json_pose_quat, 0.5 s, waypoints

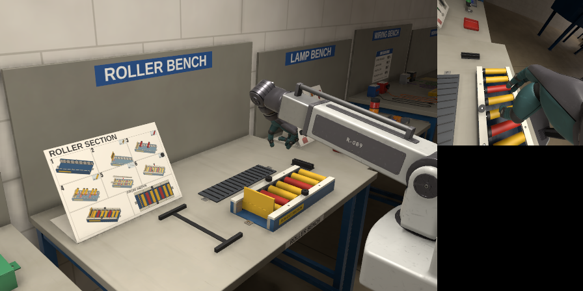R 603 -137 220, 25 -5 -97, -57 -82 -10, 42, tips 15 19 122, 23 76 123, 6 76 123, -9 31 79, -18 32 70. Base. Camera -162 934 704, 66 -66 -35, -70 -71 1
{"arm": {"position": [0.603, -0.137, 0.220], "rotation": [0.012, -0.945, 0.302, -0.128], "gripper": 0.042, "thumb": [0.015, 0.019, 0.122], "index": [0.023, 0.076, 0.123], "middle": [0.006, 0.076, 0.123], "ring": [-0.009, 0.031, 0.079], "little": [-0.018, 0.032, 0.070]}, "base": [0.000, 0.000, 0.000]}

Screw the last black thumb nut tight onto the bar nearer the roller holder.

{"arm": {"position": [0.551, -0.125, 0.219], "rotation": [0.013, -0.938, 0.300, -0.173], "gripper": 0.043, "ring": [-0.009, 0.031, 0.078], "little": [-0.018, 0.032, 0.071]}}
